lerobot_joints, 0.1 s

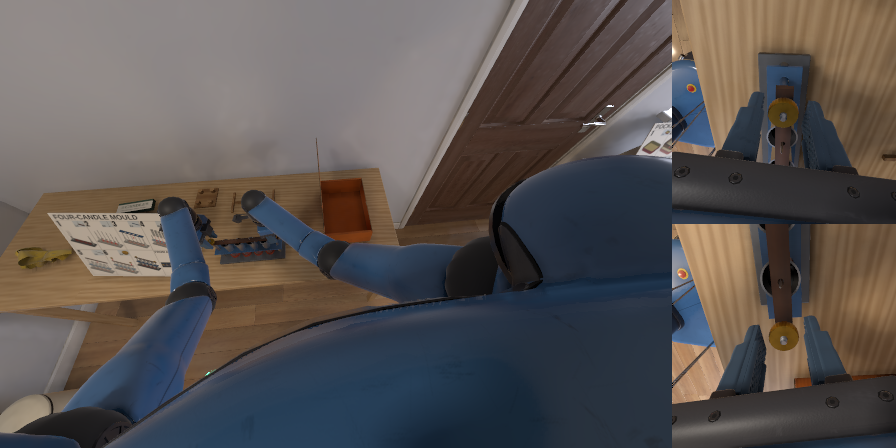R joints -30 32 59 0 -92 130, 548 60 956, 0 0 -100, 99 -16 0, 38. L joints 8 32 60 0 -92 -123, 614 289 953, -1 0 -100, 91 -42 0, 38. Torso joints 830. Base. Camera 92 -24 1739, 46 -18 -87, -37 -93 0
{"right_j1.pos": -30.4, "right_j2.pos": 32.3, "right_j3.pos": 59.3, "right_j4.pos": 0.1, "right_j5.pos": -91.8, "right_j6.pos": 129.7, "right_grip.pos": 40, "left_j1.pos": 7.9, "left_j2.pos": 31.7, "left_j3.pos": 59.7, "left_j4.pos": 0.2, "left_j5.pos": -91.8, "left_j6.pos": -122.6, "left_grip.pos": 40, "t1.pos": 830.2, "forward.pos": 0.0, "left.pos": 0.0, "turn_left.pos": 0.0}

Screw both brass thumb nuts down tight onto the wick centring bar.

{"right_j1.pos": -30.4, "right_j2.pos": 32.3, "right_j3.pos": 59.3, "right_j4.pos": 0.1, "right_j5.pos": -91.8, "right_j6.pos": 129.7, "right_grip.pos": 40, "left_j1.pos": 7.9, "left_j2.pos": 31.8, "left_j3.pos": 59.6, "left_j4.pos": 0.3, "left_j5.pos": -91.7, "left_j6.pos": -117.1, "left_grip.pos": 40, "t1.pos": 830.2, "forward.pos": -0.2, "left.pos": -0.1, "turn_left.pos": 0.0}
